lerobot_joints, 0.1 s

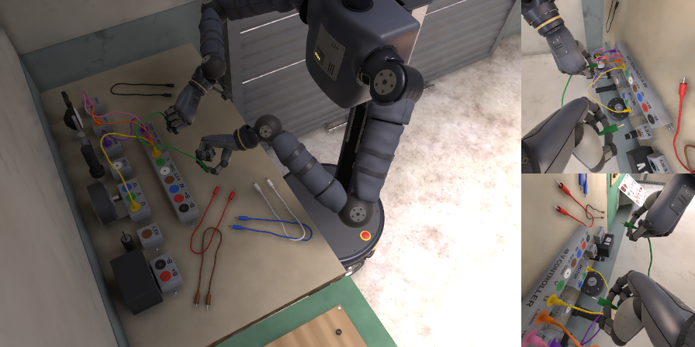R joints 54 44 -68 120 11 -55 -8, 590 -112 179, 82 -27 -51, 33 94 2, 1, tips 18 34 106, 19 56 108, 6 45 63, -11 43 56, -22 42 51. L joints 36 31 -46 124 12 -70 -26, 559 93 183, 76 30 -57, -37 93 0, 1, tips 18 -34 106, 19 -56 108, 7 -45 62, -10 -43 56, -22 -42 51. Torso joints 758. Base. Camera 751 811 1214, -26 -51 -82, -89 46 0
{"right_j1.pos": 53.7, "right_j2.pos": 44.1, "right_j3.pos": -68.5, "right_j4.pos": 119.8, "right_j5.pos": 10.7, "right_j6.pos": -54.9, "right_j7.pos": -8.0, "right_grip.pos": 1, "right_thumb_x.pos": 18.1, "right_thumb_y.pos": 34.3, "right_thumb_z.pos": 106.2, "right_index_x.pos": 18.5, "right_index_y.pos": 55.8, "right_index_z.pos": 107.9, "right_middle_x.pos": 6.4, "right_middle_y.pos": 45.1, "right_middle_z.pos": 62.8, "right_ring_x.pos": -10.5, "right_ring_y.pos": 43.2, "right_ring_z.pos": 55.5, "right_little_x.pos": -21.8, "right_little_y.pos": 41.8, "right_little_z.pos": 50.7, "left_j1.pos": 35.7, "left_j2.pos": 30.9, "left_j3.pos": -46.3, "left_j4.pos": 124.4, "left_j5.pos": 12.2, "left_j6.pos": -70.3, "left_j7.pos": -26.2, "left_grip.pos": 1, "left_thumb_x.pos": 17.6, "left_thumb_y.pos": -34.3, "left_thumb_z.pos": 105.8, "left_index_x.pos": 18.6, "left_index_y.pos": -56.3, "left_index_z.pos": 107.6, "left_middle_x.pos": 6.8, "left_middle_y.pos": -44.6, "left_middle_z.pos": 62.5, "left_ring_x.pos": -10.1, "left_ring_y.pos": -42.6, "left_ring_z.pos": 55.8, "left_little_x.pos": -22.0, "left_little_y.pos": -42.0, "left_little_z.pos": 50.6, "t1.pos": 757.6, "forward.pos": 0.0, "left.pos": 0.0, "turn_left.pos": 0.0}

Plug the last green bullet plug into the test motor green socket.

{"right_j1.pos": 47.4, "right_j2.pos": 40.3, "right_j3.pos": -68.4, "right_j4.pos": 109.0, "right_j5.pos": -5.2, "right_j6.pos": -41.7, "right_j7.pos": -6.9, "right_grip.pos": 0, "right_thumb_x.pos": 20.1, "right_thumb_y.pos": 50.3, "right_thumb_z.pos": 97.2, "right_index_x.pos": 21.5, "right_index_y.pos": 41.8, "right_index_z.pos": 98.9, "right_middle_x.pos": 6.4, "right_middle_y.pos": 45.1, "right_middle_z.pos": 62.8, "right_ring_x.pos": -10.3, "right_ring_y.pos": 43.1, "right_ring_z.pos": 55.5, "right_little_x.pos": -21.5, "right_little_y.pos": 41.6, "right_little_z.pos": 51.3, "left_j1.pos": 28.9, "left_j2.pos": 31.6, "left_j3.pos": -49.8, "left_j4.pos": 119.5, "left_j5.pos": -1.1, "left_j6.pos": -55.7, "left_j7.pos": -26.8, "left_grip.pos": 0, "left_thumb_x.pos": 18.0, "left_thumb_y.pos": -41.0, "left_thumb_z.pos": 102.5, "left_index_x.pos": 20.0, "left_index_y.pos": -47.8, "left_index_z.pos": 103.1, "left_middle_x.pos": 6.8, "left_middle_y.pos": -44.6, "left_middle_z.pos": 62.4, "left_ring_x.pos": -10.3, "left_ring_y.pos": -42.8, "left_ring_z.pos": 55.7, "left_little_x.pos": -21.5, "left_little_y.pos": -41.6, "left_little_z.pos": 50.9, "t1.pos": 757.7, "forward.pos": 0.0, "left.pos": 0.0, "turn_left.pos": 0.0}
